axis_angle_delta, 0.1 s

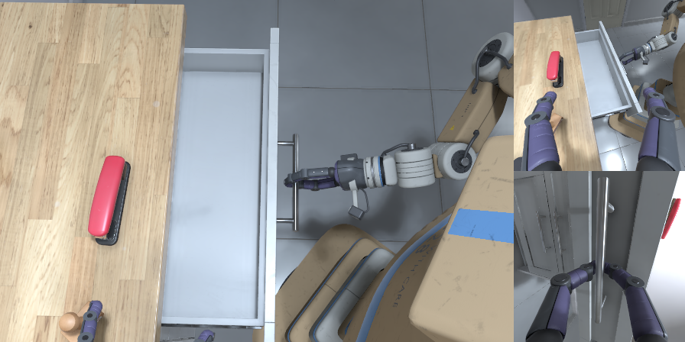R 348 -70 792, 72 60 -34, 27 20 94, 0, tips 0 -6 146, 0 4 145. L 330 269 1082, 30 -70 -65, -91 -42 3, 126, tips 0 75 146, 0 -74 147. Camera 212 184 1718, 21 -24 -95, -78 -63 -1

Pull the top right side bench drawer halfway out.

right position: -0.5 -0.3 0.0; thumb: 0.0 2.7 -1.8; index: 0.0 -3.6 -2.7
left position: 0.0 0.0 0.0; rotation: 0.67 -0.72 0.20 0.1
